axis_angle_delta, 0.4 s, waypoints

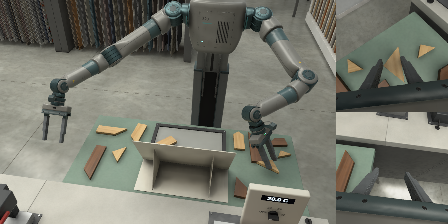R 778 -717 957, 62 -2 -79, -3 -100 0, 76. L 707 321 912, 25 47 -84, 89 -46 0, 53. Base. Camera 1749 7 1953, -78 -13 -61, -17 99 0

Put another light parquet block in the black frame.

right position: 0.0 0.0 0.0
left position: -1.2 -6.8 1.3; rotation: 0.00 0.01 -1.00 29.5; gripper: 4.7
base: 0.0 0.0 0.0
